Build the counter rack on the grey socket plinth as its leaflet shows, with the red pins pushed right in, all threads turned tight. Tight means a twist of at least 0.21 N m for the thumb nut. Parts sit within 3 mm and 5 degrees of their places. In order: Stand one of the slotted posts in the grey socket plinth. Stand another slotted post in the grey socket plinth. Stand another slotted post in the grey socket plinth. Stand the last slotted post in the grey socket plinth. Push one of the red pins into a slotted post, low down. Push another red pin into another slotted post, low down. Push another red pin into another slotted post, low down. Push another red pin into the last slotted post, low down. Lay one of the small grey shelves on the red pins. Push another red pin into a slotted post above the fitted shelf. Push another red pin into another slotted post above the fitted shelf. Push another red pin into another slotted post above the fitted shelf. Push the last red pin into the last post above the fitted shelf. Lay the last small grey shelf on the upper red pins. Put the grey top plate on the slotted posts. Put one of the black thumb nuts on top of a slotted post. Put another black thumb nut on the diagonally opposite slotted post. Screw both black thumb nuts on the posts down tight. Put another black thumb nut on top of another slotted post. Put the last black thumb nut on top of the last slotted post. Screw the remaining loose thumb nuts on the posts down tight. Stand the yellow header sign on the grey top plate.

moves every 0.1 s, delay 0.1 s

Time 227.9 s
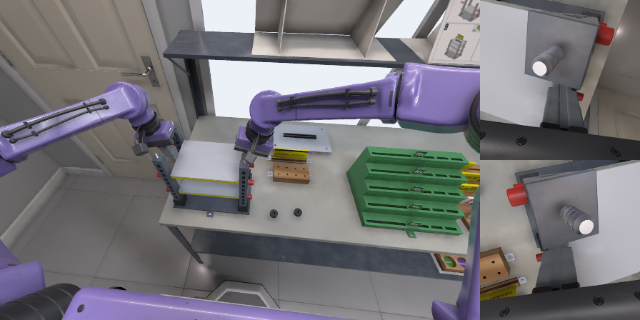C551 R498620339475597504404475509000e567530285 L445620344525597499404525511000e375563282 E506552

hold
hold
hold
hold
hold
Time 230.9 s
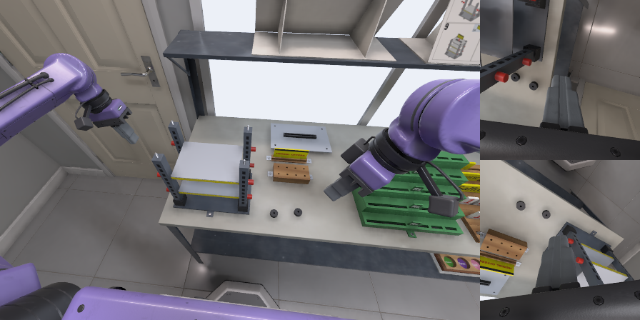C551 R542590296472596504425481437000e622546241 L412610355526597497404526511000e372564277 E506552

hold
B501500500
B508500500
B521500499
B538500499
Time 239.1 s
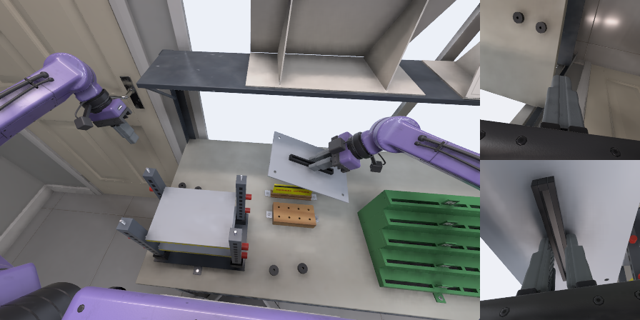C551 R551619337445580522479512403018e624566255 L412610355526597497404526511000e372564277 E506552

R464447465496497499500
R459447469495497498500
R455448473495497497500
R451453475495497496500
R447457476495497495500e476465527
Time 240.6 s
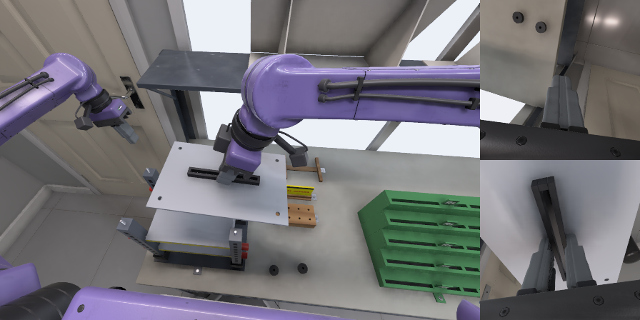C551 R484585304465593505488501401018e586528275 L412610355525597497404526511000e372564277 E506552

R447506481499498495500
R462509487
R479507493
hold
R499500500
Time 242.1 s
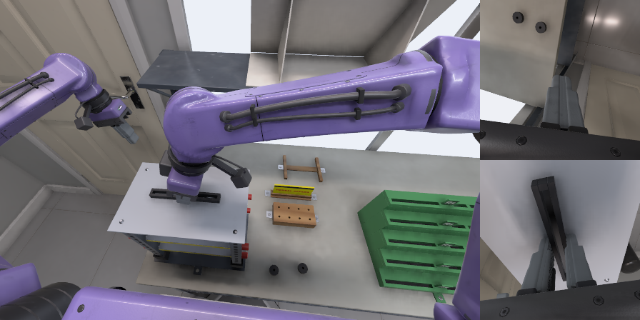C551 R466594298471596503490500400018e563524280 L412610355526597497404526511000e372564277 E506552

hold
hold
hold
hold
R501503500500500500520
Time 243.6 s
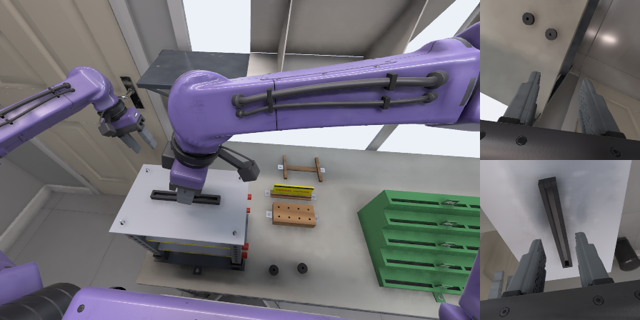C551 R468587298470595504490501401038e566523279 L421619353528596492404527488047e373564280 E506552

L526530492489479498500
L526528491489479499500
L527526490489479499500
L528524490488479500500
L530524490488479501500
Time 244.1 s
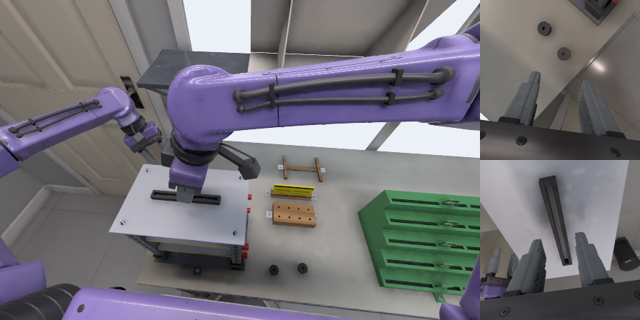C551 R469586298470595503490501400038e566523278 L432631350532594485413523456047e376565284 E506552

L531524490488479502500
L533523490488479503500e511503514
L533524489488480503500
L533525489488480503500
L529524489489482503500
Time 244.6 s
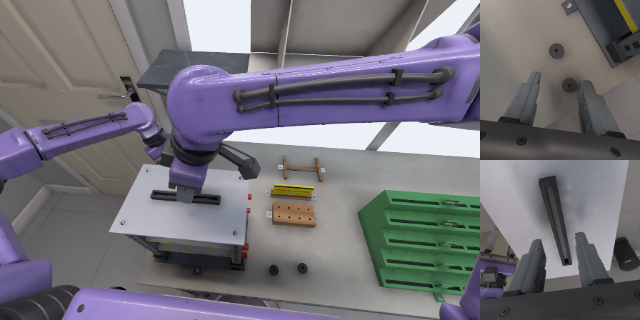C551 R469586298470595503490501400038e566523278 L445641346534592479430510429047e381565290 E506552

L523521490491485502500
L516515493493490501500
L508509496496494500500
hold
hold
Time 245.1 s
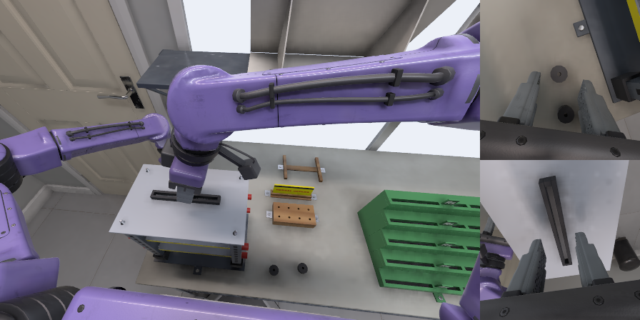C551 R469586298470595503490501400038e566523278 L452648342536590475443499418047e385566295 E506552

hold
L502510498
L505520496501500500500
L507531495
L508535495e506514507
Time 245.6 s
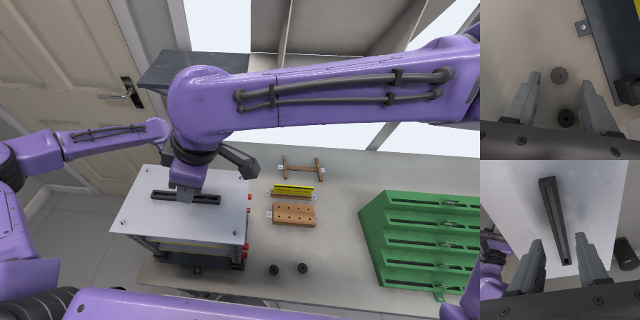C551 R469586298470595503490501400038e566523278 L453652342536590475443500418047e386567295 E506552

L506532496e505516506
L505525496
L503515497
hold
hold
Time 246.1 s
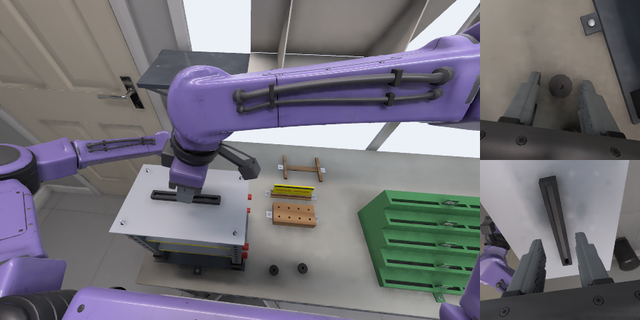C551 R469587298470595503490500400038e567523278 L456662340536590475443500418047e388572298 E506552

L500500500500501500460
L500500500500501500460
L500500500500500500460
L500500500500500500490
L500498500500500500490
L500491500500500500490
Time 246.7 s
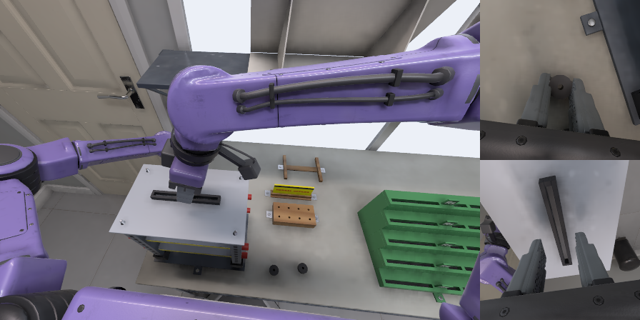C551 R469587298470595503490500400038e566523278 L456663340536590475443500418025e388573298 E506552

L500483500
L500479500
L500480499
L500486499
hold
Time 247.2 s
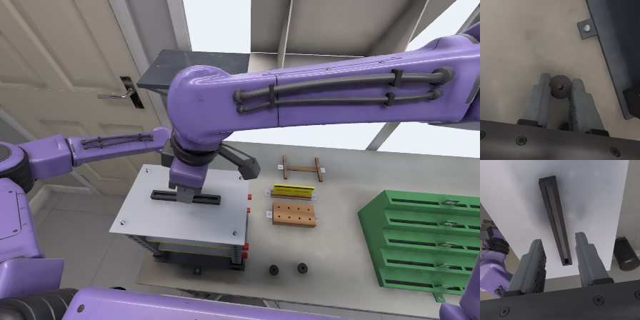C551 R469587298470595503490500400038e566523278 L456657340536590476443500418025e387570297 E506552

hold
hold
hold
L484497503
L466494505
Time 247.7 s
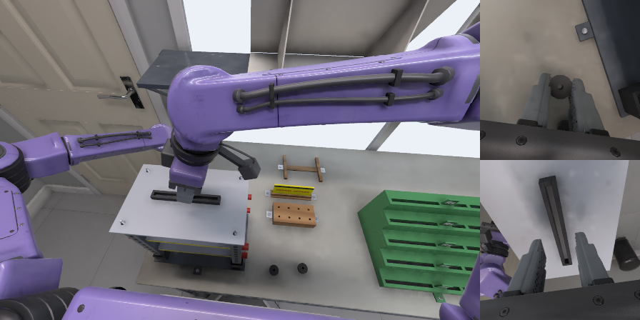C551 R469587298470595503490500400038e566523278 L455655340536590475443500418025e387569296 E506552

L446493507e477503477
L435495507
L430498507
R500499500 L428501507
L429503507
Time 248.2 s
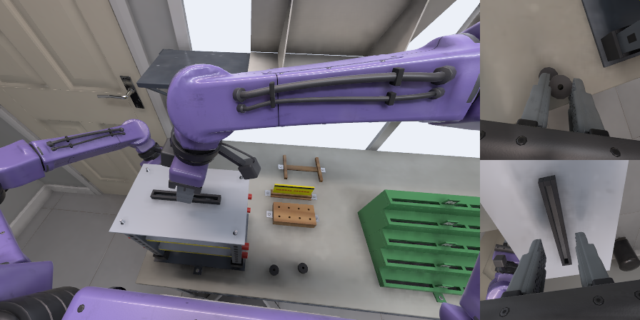C551 R469586298470595503490501400038e567523278 L433653343537590476443501418025e379569289 E506552

L431504506e489506486
L441504505e492507489
L453505503
L471504502
hold
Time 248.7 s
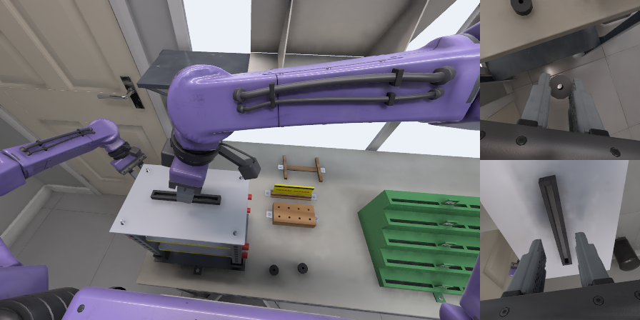C551 R469586298470595503490501400038e567523278 L408655345537590475443501418025e375572283 E506552

hold
hold
hold
hold
B496500500
B486500500
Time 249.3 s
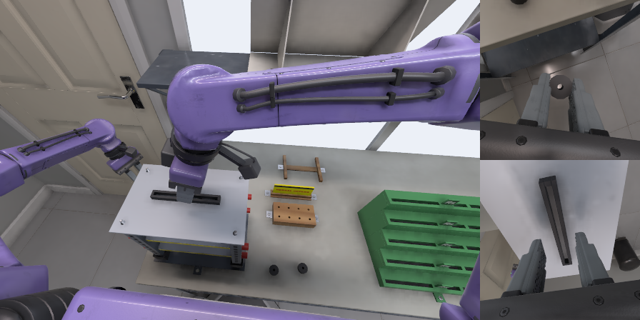C551 R469586298470595503490501400038e567523278 L406655345536590475443500418025e374572283 E506552

B470500500
B455500500
B444500500
B439500500
B439500499
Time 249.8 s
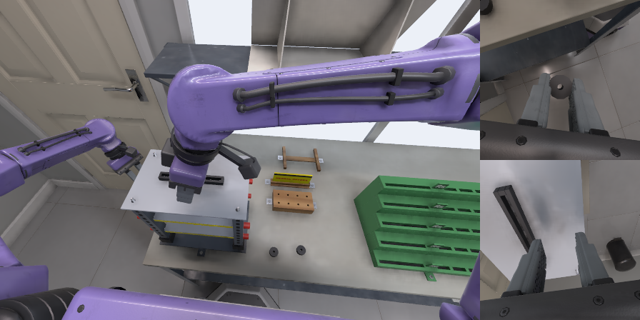C551 R469586298470595503490500400038e567523278 L406655345536590475443500418025e374572282 E506552

B444500499
B453500499
B467500500
B483500500
hold
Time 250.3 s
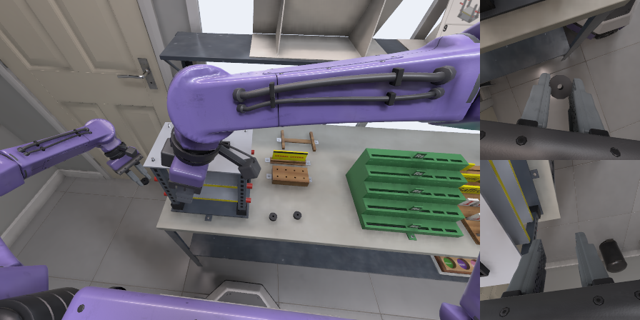C551 R469586298470595504490501400038e567523279 L406655346536590476443501418025e374572284 E506552

hold
hold
hold
hold
hold
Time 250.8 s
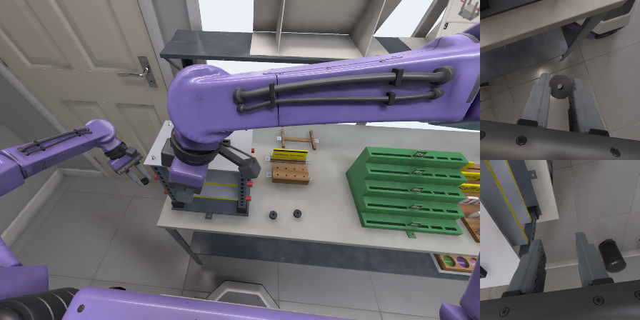C551 R469586298470595503490500400038e567523278 L406655345536590475443500418025e374572282 E506552

hold
hold
hold
hold
R512512499501497498509
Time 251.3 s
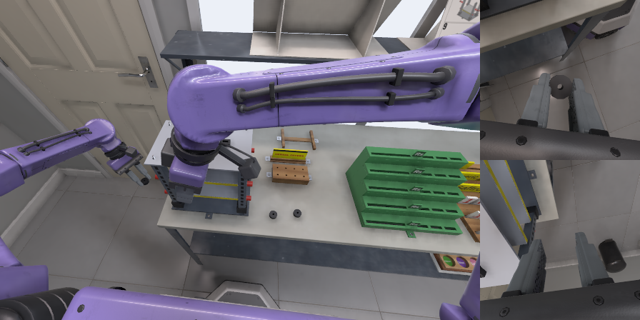C551 R469586298470595503490500400038e567523278 L406655345536590475443500418025e374572283 E506552

R525526500502494497500
R539541502502490495500
R546548503502488494500e529517508
R550552502503487493500e529519508
R550553502503487492500e528520508
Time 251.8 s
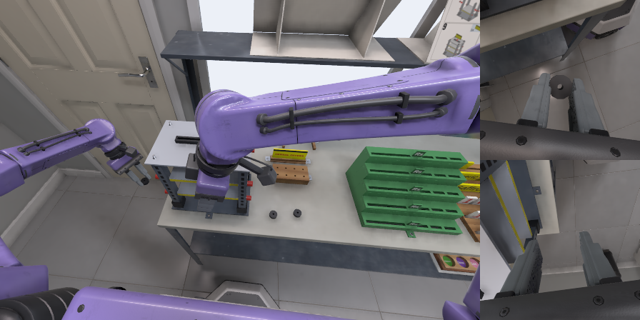C551 R479597298474597503499503400047e573526279 L406655345536590475443500418025e374572283 E506552

R550553502503487492500e527520506
R550553503503487492500e525521505
R550554507503487492500e524522505
R549553511502487491500e522523506
R547552518501487491500e518528509
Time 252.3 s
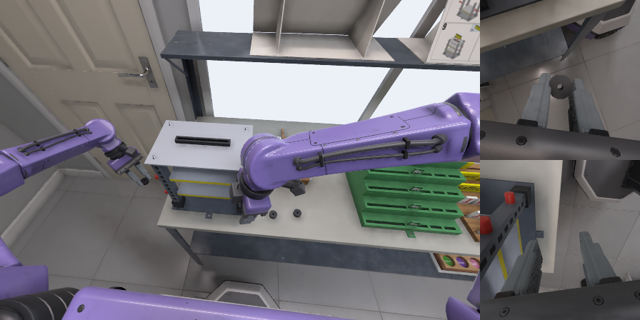C551 R499619299484599503519506402047e585534282 L406655345536590475443500418025e374572283 E506552

R545551524500487491500
R543550530500488492500
R541547532499489492500
R535540528499490493500
R527531522499492494500
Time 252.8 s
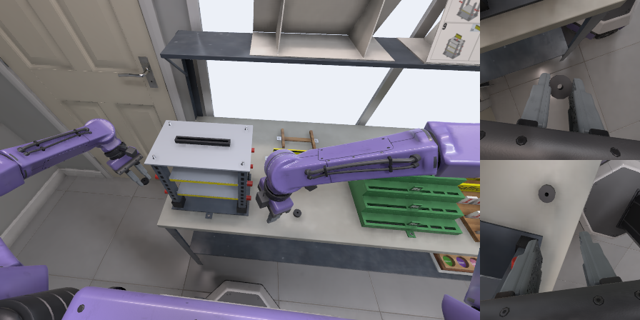C551 R518640309495600501536503407047e592546286 L406655345536590475443500418025e374572283 E506552

R516519514
hold
hold
hold
hold
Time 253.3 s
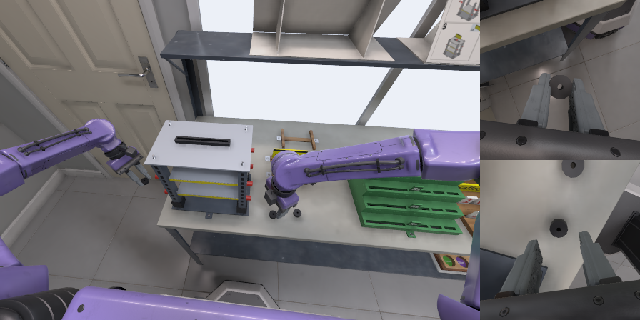C551 R525648315500600500543500410047e592551288 L406655345536590475443500418025e374572283 E506552

R500510500e500508503
R500521501e497515507
R500533501e495520510
R500536501e495521510
R500533501
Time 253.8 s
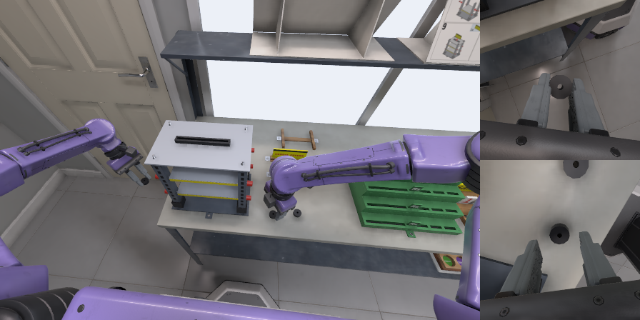C551 R525655315500600500543500410047e591555289 L406655345536590475443500418025e374572283 E506552

R500526500
R500515500
R500507500
hold
R500500500501500500460
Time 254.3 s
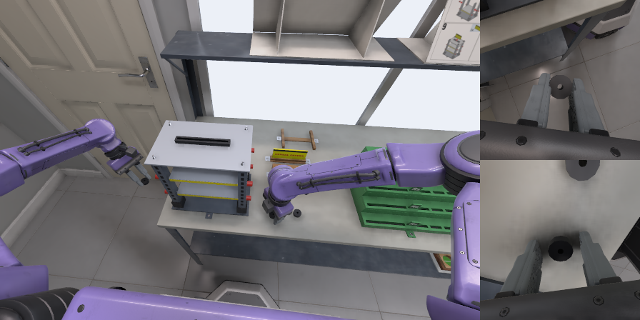C551 R525664315500600500543500410047e589560292 L406655345536590475443500418025e374572283 E506552

R500500499501500500460
R500500499500500500460
R500500500500500500490
R500498500500500500490
R500491500500500500490
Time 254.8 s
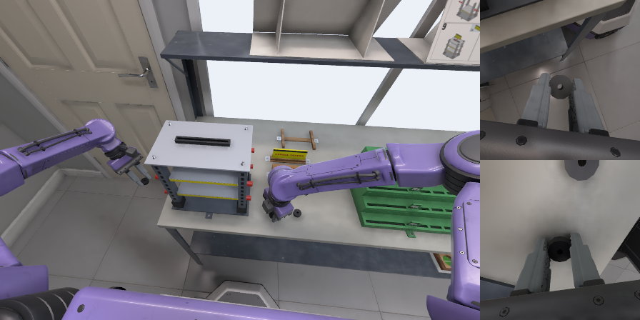C551 R525664315500600500543500410027e589560292 L406655345536590475443500418025e374572283 E506552

R500483500
R500479500
R500480500
R500487500
R500493500
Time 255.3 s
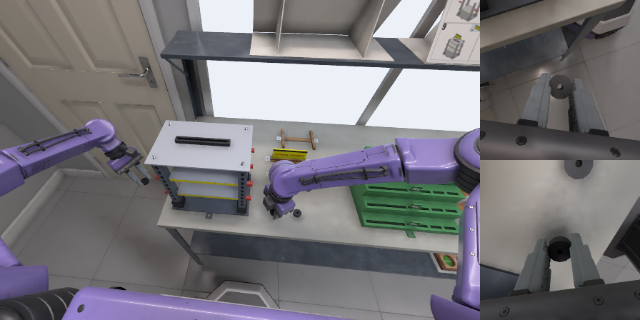C551 R525657315500600501543500410027e590557291 L406655345536590475443500418025e374572283 E506552

hold
hold
hold
R498483501e504494496 L505484503
R496466502e505485492 L511468506
R494447503e506475487 L519449509
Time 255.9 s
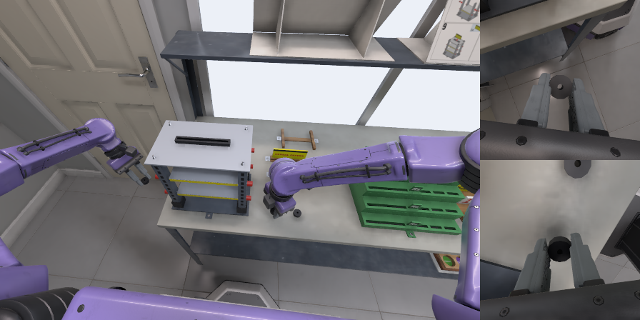C551 R524654315500600500543500410027e591555290 L406653346536590475443500418025e374572283 E506552

R494438502e503469485 L523440510
R493433503e502468483 L524435511500501500500
R492431504500501500500e500468483 L524434512499501500500
R490431505e497470484 L522434512
R489431506e494471485 L522433513
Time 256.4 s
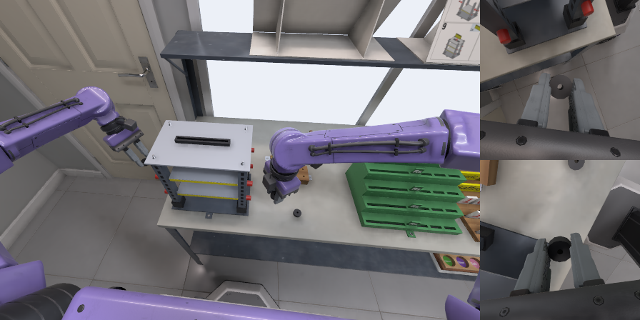C551 R521628317500600501542501409027e592544284 L415628350536590475443500418025e375565283 E506552

R487431507e489472487 L522433512
R484432507e485473489 L523433512500501500500
R479434507e479474491 L528436511
R473438506500501500500e473476494 L534439511
R462447505e464479499 L542446511
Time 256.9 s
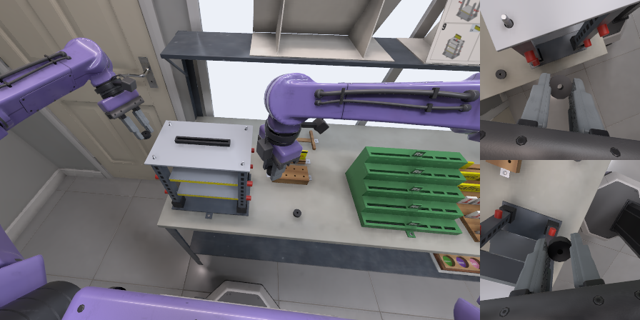C551 R515600320500600501542501409027e588532278 L425601355535590475442500419025e382554288 E506552

R454458503e457483504 L548455511
R455477502499500500500 L544472509
R464493502 L535487506
R479502502 L521497504
hold
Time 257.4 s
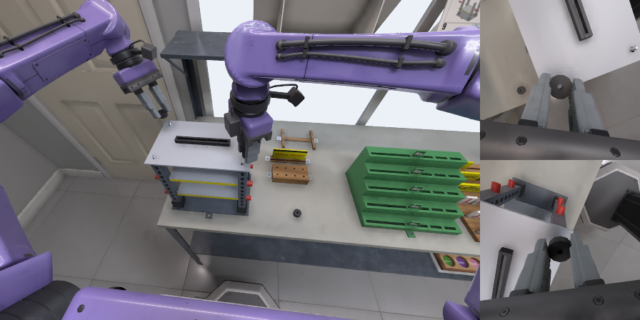C551 R499588321500600500541500409027e573526280 L442587359535590474442500419025e394546294 E506552

hold
hold
hold
hold
R499506500 L499506500
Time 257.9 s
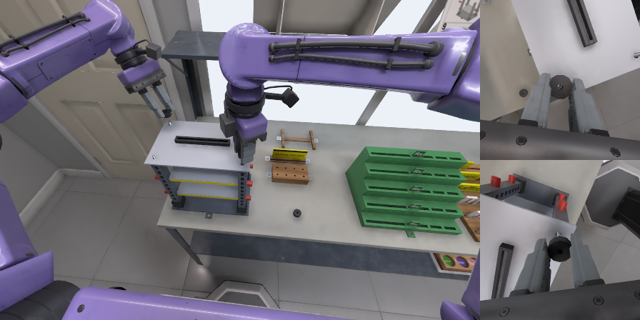C551 R498588321500600500541500409027e571526281 L443587359535590474442500419025e395545295 E506552

R499512501 L499512500
R499516501 L499516500
R500515501 L499515500
R500514500 L500514500
R500513500 L500513499
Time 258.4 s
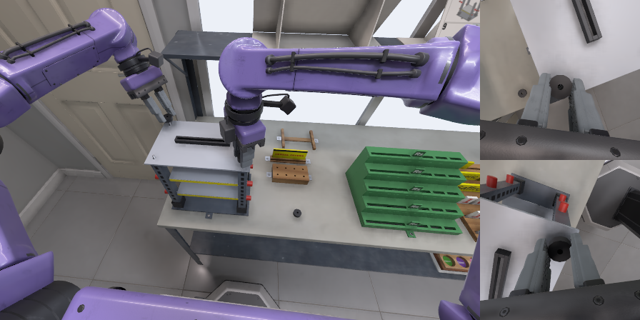C551 R497593322500600500541500409027e571527281 L443592359535590474442500419025e394547295 E506552

hold
L500505500
hold
R500502500
hold
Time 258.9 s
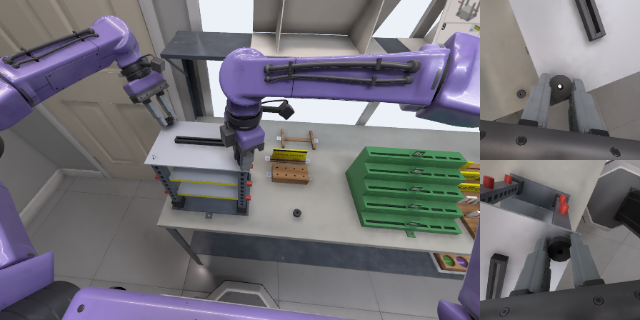C551 R497595322500600500541500409027e570528283 L443594359535590474442500419025e393548296 E506552

hold
L500502501500500500516
hold
hold
hold
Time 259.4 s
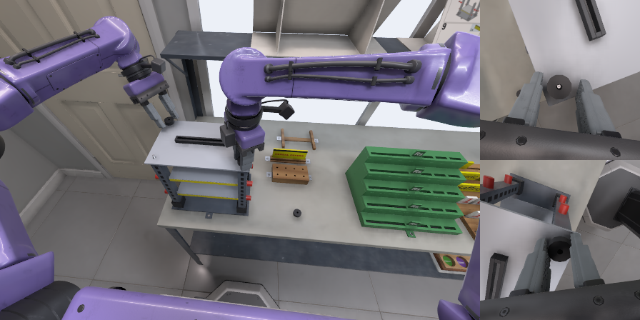C551 R497595322500600500541500409027e571528282 L443595359535590474442499419041e393548295 E506552

L500499500502500501500
L500500500504500505500
L500501501507500509500e497496495
L500501500509500513500
L501501501510500514500
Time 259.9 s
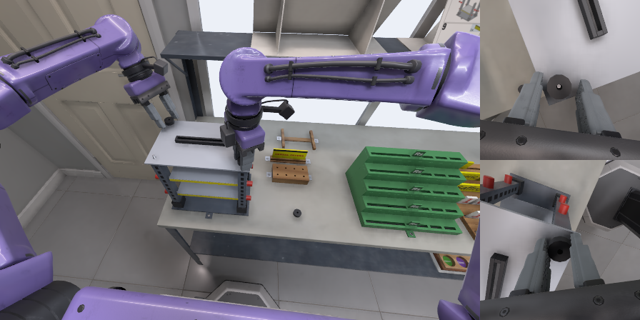C551 R497595322500600500541500409027e571528282 L443595359530593479442500419041e393547295 E506552

L500500501511500515500
L500501501511500515500
L500500501511500515500
L500501501510500514500
L500500501508500512500
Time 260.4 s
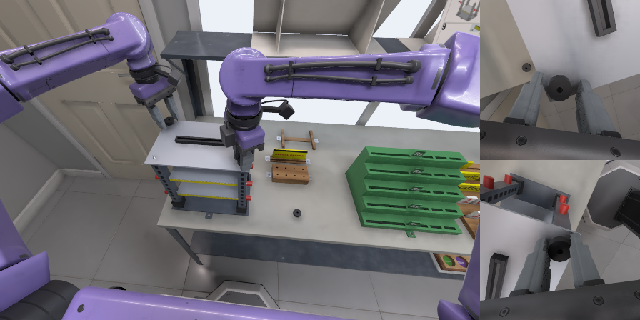C551 R497595322500600500541500409027e571528282 L443595360509599494442500419041e393543292 E506552

L500500501506500508500
hold
L500500500501500502500
hold
hold
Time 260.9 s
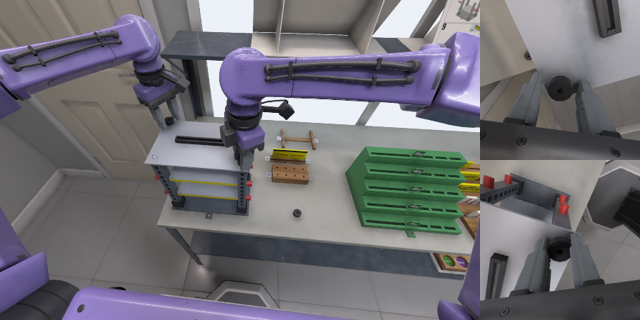C551 R497595322500600500541500409027e571528282 L443595360500600500442500419041e394540291 E506552

hold
L500500500500500500460
hold
hold
hold
R500502500500512500500 L500500501500512500500e497507502
